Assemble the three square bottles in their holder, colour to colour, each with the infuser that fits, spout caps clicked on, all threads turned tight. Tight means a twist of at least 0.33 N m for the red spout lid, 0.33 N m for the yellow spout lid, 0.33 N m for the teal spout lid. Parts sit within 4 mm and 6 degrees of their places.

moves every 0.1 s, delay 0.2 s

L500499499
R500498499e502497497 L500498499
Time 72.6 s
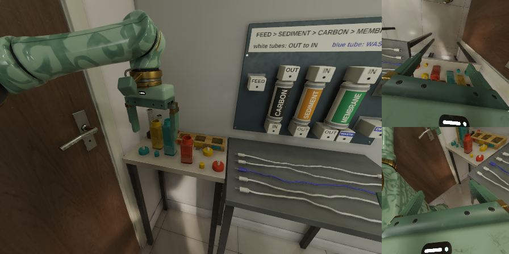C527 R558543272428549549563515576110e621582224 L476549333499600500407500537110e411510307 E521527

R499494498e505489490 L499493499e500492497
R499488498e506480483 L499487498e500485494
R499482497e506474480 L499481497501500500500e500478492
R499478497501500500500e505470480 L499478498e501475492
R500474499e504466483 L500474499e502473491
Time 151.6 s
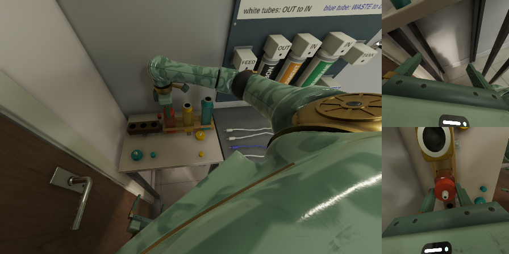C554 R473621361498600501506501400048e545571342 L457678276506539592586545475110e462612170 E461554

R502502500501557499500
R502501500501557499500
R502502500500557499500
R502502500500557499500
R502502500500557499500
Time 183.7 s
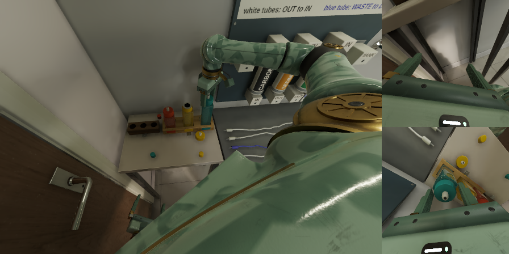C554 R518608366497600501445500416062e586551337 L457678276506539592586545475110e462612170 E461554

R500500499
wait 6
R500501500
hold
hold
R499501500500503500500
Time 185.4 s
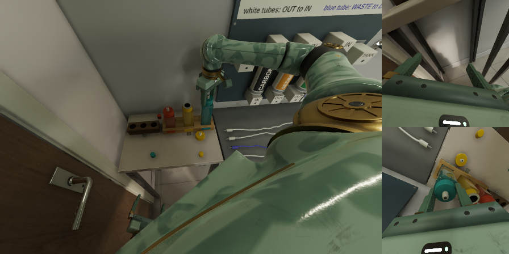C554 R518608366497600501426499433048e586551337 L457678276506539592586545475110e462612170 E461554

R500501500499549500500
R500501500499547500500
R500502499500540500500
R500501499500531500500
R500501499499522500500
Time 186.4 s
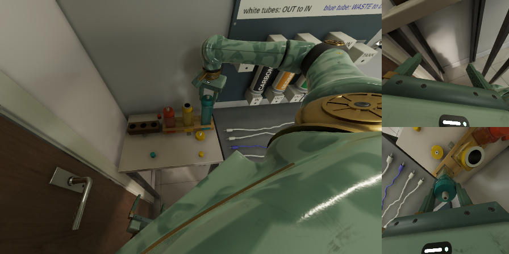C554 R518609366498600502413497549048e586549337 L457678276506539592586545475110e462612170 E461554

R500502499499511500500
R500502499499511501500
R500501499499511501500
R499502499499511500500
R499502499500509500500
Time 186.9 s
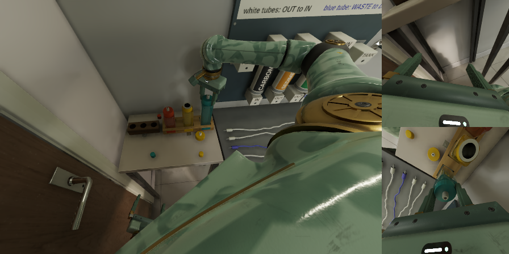C554 R518609366497600502424497565048e586549337 L457678276506539592586545475110e462612170 E461554

R500500500500498500500
hold
hold
hold
hold
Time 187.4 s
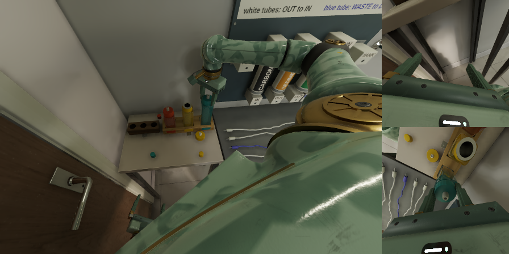C554 R518609366497600502427497568048e586549337 L457678276506539592586545475110e462612170 E461554

R500500500500500500514
hold
hold
hold
R500495500
R500484500
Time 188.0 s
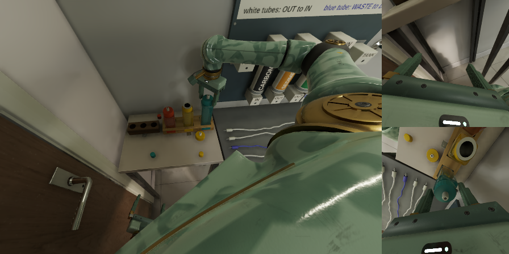C554 R518609366497600502427497568062e586549337 L457678276506539592586545475110e462612170 E461554

R499475495500497500507
R495475483500488500500
R490486471500480499500
R488510466500476499500
R488533466500476500500
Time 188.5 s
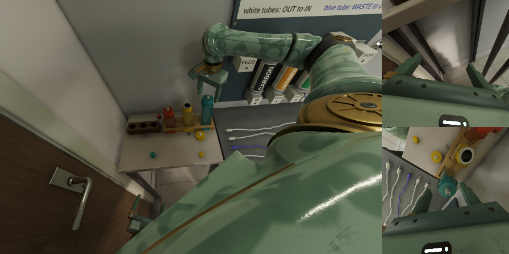C554 R516600361497600502420497560069e587547337 L457678276506539592586545475110e462612170 E461554

R490546470500479500500
R492548477500484500500
R495545487500491500500
R499541494
R500532499500499500500
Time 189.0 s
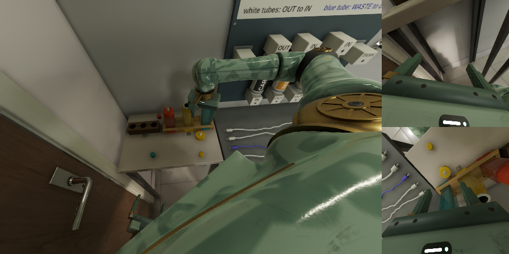C554 R511619347498600502404498528069e584554337 L457678276506539592586545475110e462612170 E461554

R500523500
R500514500
R501508499
R500503500
hold
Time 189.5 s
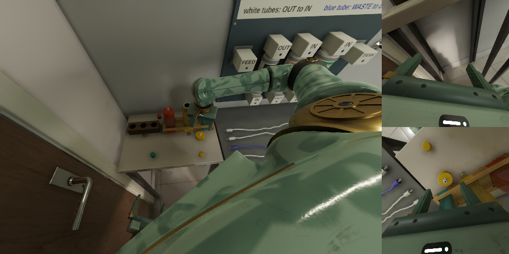C554 R511632346498600502404498526069e582560337 L457678276506539592586545475110e462612170 E461554

hold
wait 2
R500507500
R500515500
R500522499
R500526500500501501500
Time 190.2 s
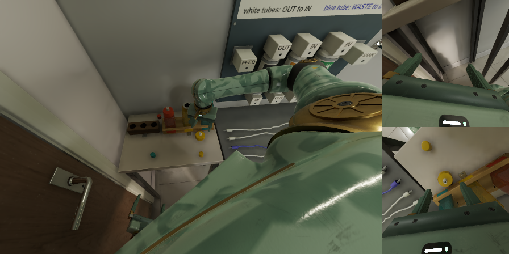C554 R510634347498600502404498526069e582561337 L457678276506539592586545475110e462612170 E461554

R500529500
R500528500
R500522500
R500515499500500500500
R500507499
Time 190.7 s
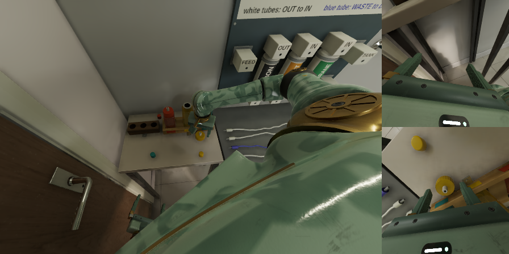C554 R510647347498600502404497527069e579567335 L457678276506539592586545475110e462612170 E461554

hold
hold
R500501500500500500469
hold
hold
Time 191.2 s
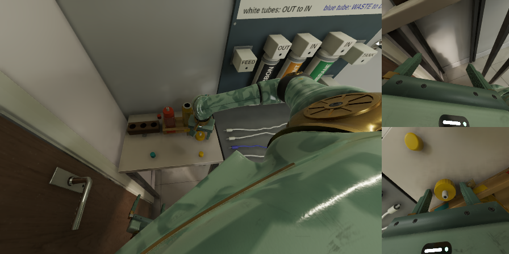C554 R510651347497600502404497527069e578569335 L457678276506539592586545475110e462612170 E461554

hold
hold
hold
R500486500
R500471500
R500454500
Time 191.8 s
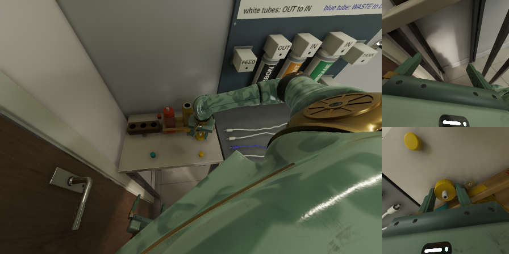C554 R510651347498600502404497527048e578569335 L457678276506539592586545475110e462612170 E461554

R500445499
R500439500499498499500
R500440501499494499500
R497446503500479500500
R495453505500462500500
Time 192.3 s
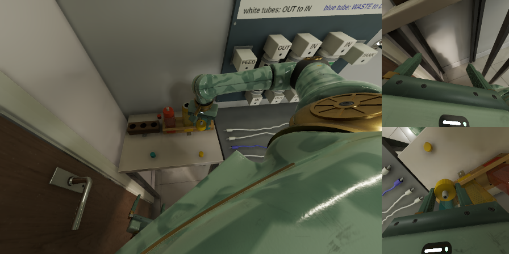C554 R510625347497600502403497525048e583559337 L457678276506539592586545475110e462612170 E461554

R494458506500451499500
R494463507500449499500
R494471507500449500500
R494479507500449500500
R493489507500449500500
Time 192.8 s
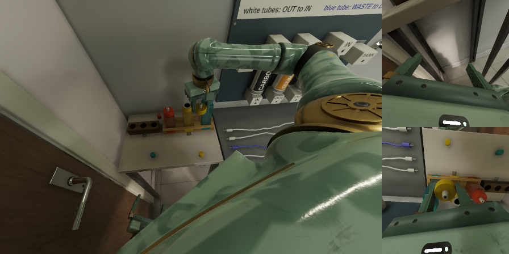C554 R508602349497600501411498454048e582551339 L457678276506539592586545475110e462612170 E461554

R493496507500449500500
R494501507500449500500
R494502506501449500500
R494502506501449500500
R494502507501449500500
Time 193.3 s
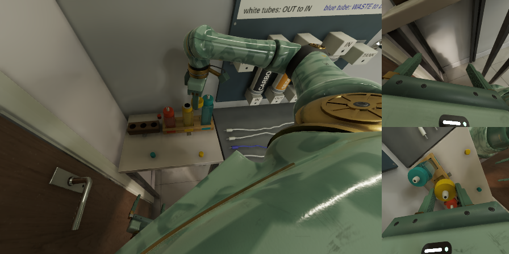C554 R505599353497600500483500402048e578553340 L457678276506539592586545475110e462612170 E461554

R494503507500449500500
R494503507501448500500
R494503506501448500500
R494502506501449500500
R494502506500449500500e490515499
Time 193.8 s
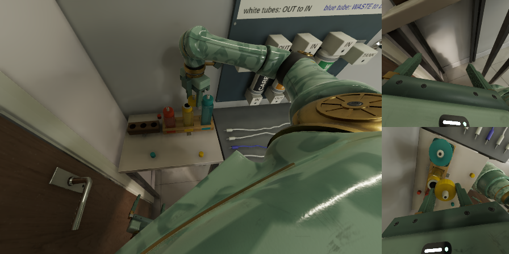C554 R502600356498600501568502427048e574557341 L457678276506539592586545475110e462612170 E461554

R494503506500449500500
R494503507501449500500
R494502507501449500500
R494502506500449500500
R494503506500449500500e487516497
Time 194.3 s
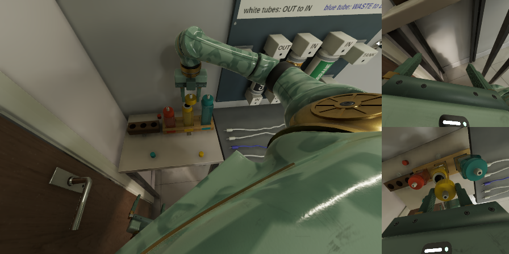C554 R499601360498600501600502509048e569564341 L457678276506539592586545475110e462611169 E461554

R494503506501454500500e487516496
R495504505501460500500
R497508503500471500500
R498514502500481500500e498508497
R499514501500490500500
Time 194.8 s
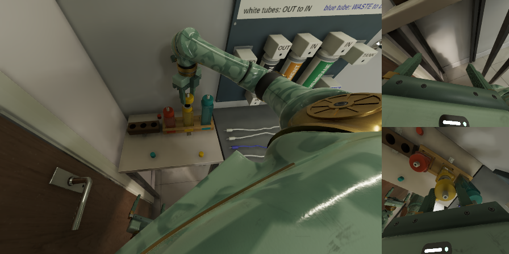C554 R496604363498600501562501579048e563571339 L457678276506539592586545475110e462612170 E461554

R500509500
hold
hold
hold
hold
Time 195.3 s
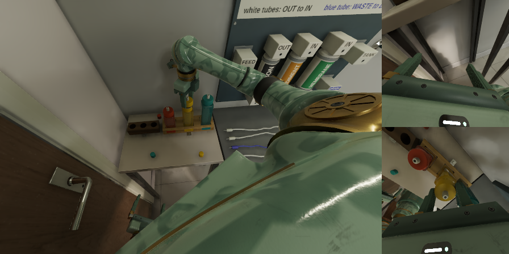C554 R496608363498600501552501586048e563574338 L457678276506539592586545475110e462612170 E461554

hold
R500501500
R500503500501500500500
R500505500
R500506499
R500506500
R500505500
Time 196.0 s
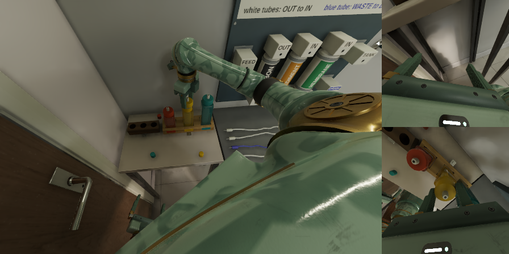C554 R496610363498600501552500586048e563575337 L457678276506539592586545475110e462611169 E461554

R500505500
R500505500
R500506500
R500506500
R500504500
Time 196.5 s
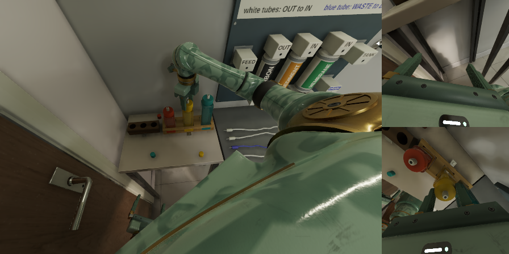C554 R496613363498600502552500586048e563577336 L457678276506539592586545475110e462611170 E461554

R500500500
hold
hold
hold
hold
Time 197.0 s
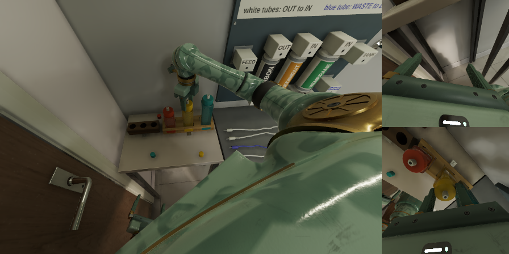C554 R496614363498600501552500586048e562578336 L457678276506539592586545475110e462611169 E461554

hold
R500500500500508500500
R500500499500528500500
R500501499500545500500
R500502500500552500500
R500502500500553500500
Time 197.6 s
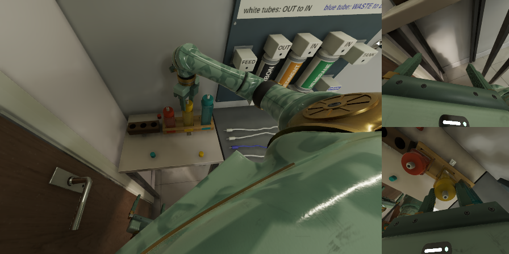C554 R496614363498600501565500576048e563576337 L457678276506539592586545475110e462611170 E461554

R500502500501554500500
R500502500501554500500
R501502500500554500500
R501502499500554500500
R501502499500554500500
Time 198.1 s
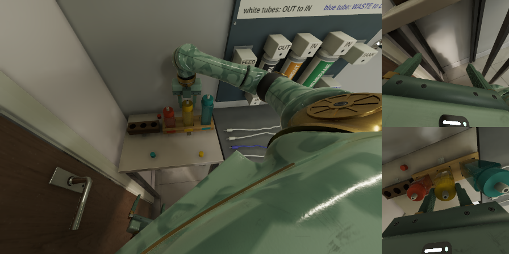C554 R496614363498600501600502491048e565571339 L457678276506539592586545475110e462611170 E461554

R501502499500554500500
R501502500500554500500
R501502500500554500500
R501502499501553500500
R501502499501553500500
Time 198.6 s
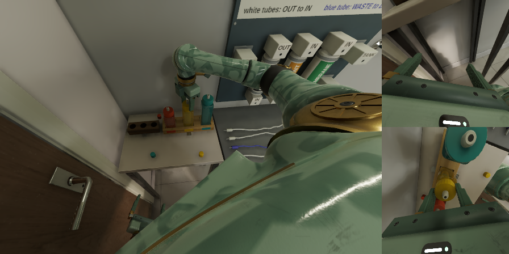C554 R496614363498600501549502413048e566566341 L457678276506539592586545475110e462611170 E461554

R501502500500554500500
R501502500500554500500
R501501500500554500500
R501501500500554500500
R501501500500554500500
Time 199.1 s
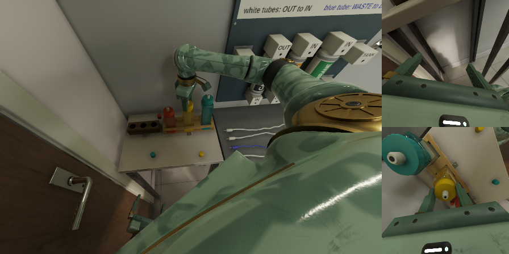C554 R496614363498600501456500410048e567562342 L457678276506539592586545475110e462611170 E461554

R501501499500554499500
R501502499500554499500
R501502499500554499500
R501501499500554499500
R501501499500554499500
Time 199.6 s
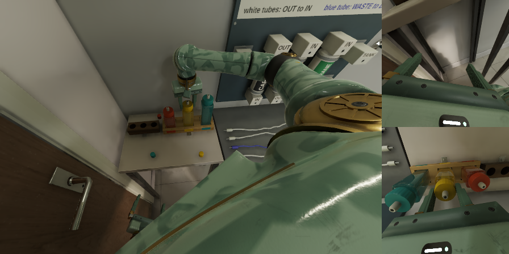C554 R495614363498600502401498485048e567559343 L457678276506539592586545475110e462611170 E461554

R501502499500554499500
R502502499500546499500
R502502499499526499500
hold
hold
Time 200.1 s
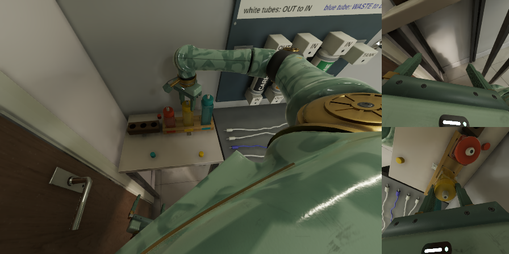C554 R495614363497600502429496570048e568556344 L457678276506539592586545475110e462611170 E461554

R501501499
R500500500500500500500
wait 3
R500500499500500500514
hold
hold
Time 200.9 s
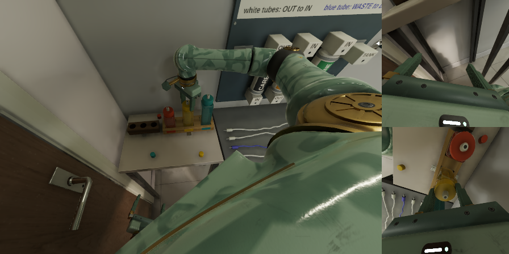C554 R496614363497600502435497576048e568556344 L457677276506539592586545475110e462611169 E461554

R500499500
R500499500500496499500
R501500500500484499500
R500502500499471499500
R500502500499458499500
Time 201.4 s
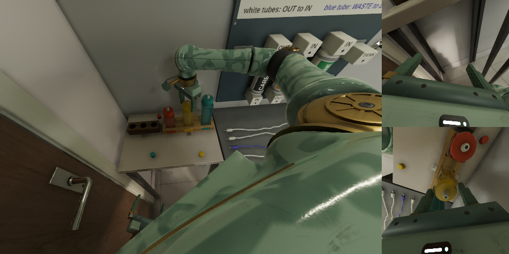C554 R496614363498600502432497573062e567556344 L457677276506539592586545475110e462611169 E461554

R499500500499449500500
R500500500500445500500
R500500500500444500500
R500500500500444500500
R500500500499444500500
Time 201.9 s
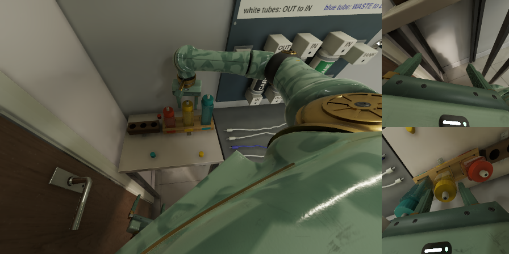C554 R496615363499600501400499499062e567558343 L457678276506539592586545475110e462611169 E461554

R500500499499444500500
R500500499499444500500
R500500500500444500500
R500499500500444500500
R500500500500444500500
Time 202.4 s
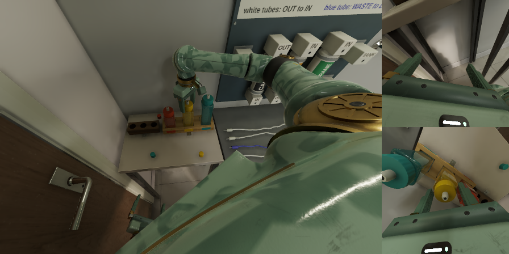C554 R496615363499600500447500415062e566561343 L457678276506539592586545475110e462611169 E461554

R500499500499444500500
R500500500499444500500e499509497
R500500500500444500500
R500500499500444500500
R500499499500444500500
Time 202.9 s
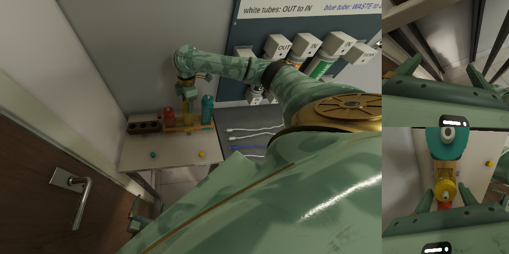C554 R496615363499600500543501410062e566564342 L457678276506539592586545475110e462611169 E461554

R500500500499444500500
R500500500499444500500
R500500500499444500500
R500500499500444500500e498510496
R500499500500444500500
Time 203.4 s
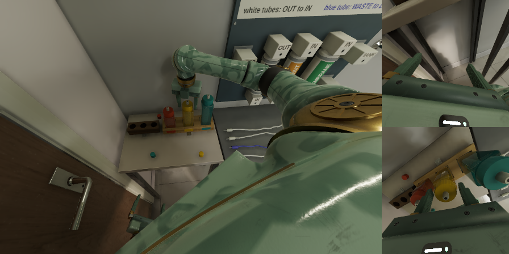C554 R496615363499600500599501488062e565567340 L457678276506539592586545475110e462611169 E461554

R501500500499444500500
R500500500499444500500
R500500499499444500500
R500499499499444501500
R500499500499446500500e497511495
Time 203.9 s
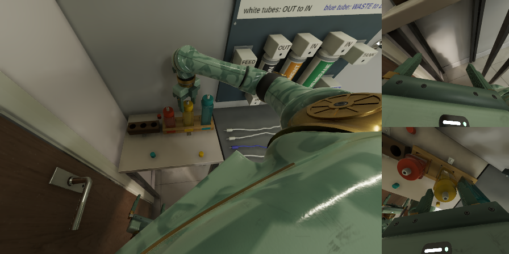C554 R496615363499600501563500578062e564572339 L457678276506539592586545475110e462611170 E461554

R500500500500454500500
R500500500500465500476
R501500500500481500500
R500500500500493500500
hold
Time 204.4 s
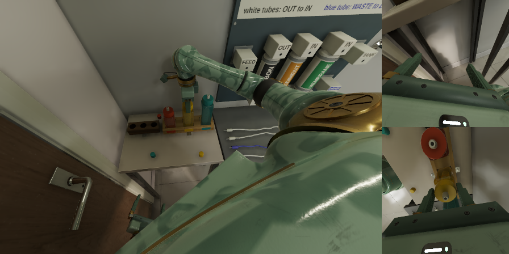C554 R496615363499600501488499599048e563576337 L457678276506539592586545475110e462611170 E461554

hold
hold
R500500499500505500500
R500501499500525500500
R501501500500545500500
R501502500500554500500
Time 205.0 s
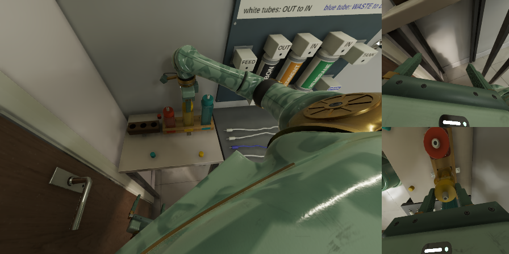C554 R496615363499600501488499599048e563576337 L457678276506539592586545475110e462611170 E461554

R501502500501556500500
R500502499501556499500
R501502499501556499500
R501502500501556499500
R501502500501556499500
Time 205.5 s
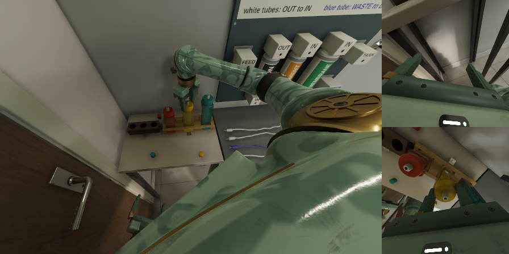C554 R496615363499600500571501571048e564571339 L457678276506539592586545475110e462612170 E461554

R501502500501556499500
R501502500501556499500
R501502500501556498500
R502502500500556498500
R502502500500556498500
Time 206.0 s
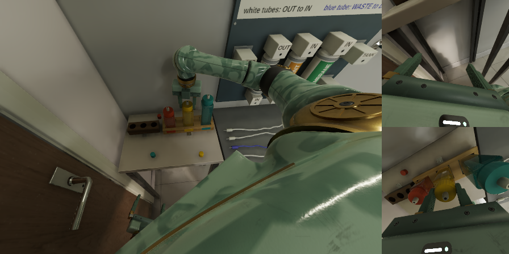C554 R495615363498600501598502479048e566567341 L457678276506539592586545475110e462612170 E461554

R502502499500556498500
R502502499500556498500
R502502499500556498500
R502503499500556498500
R502502499499556498500
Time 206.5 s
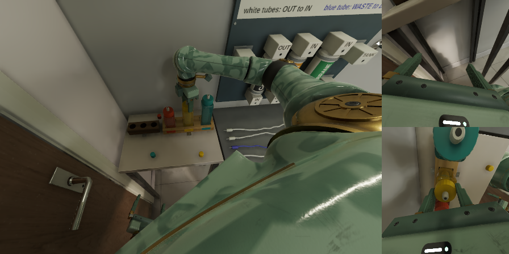C554 R495615363498600501534502406048e567563342 L457678276506539592586545475110e462611170 E461554

R502502499499556498500
R501502499499556498500
R501502499500556499500
R501502499500556499500
R501502499500556499500
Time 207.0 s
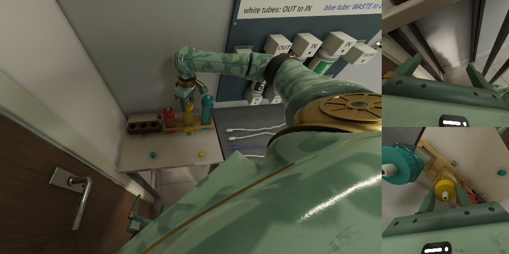C554 R496615363498600501439500420048e567559343 L457678276506539592586545475110e462611170 E461554

R501502499500554499500
R501502499500544499500
R501502499500532499500
R502502499500521499500
R502502499500514499500
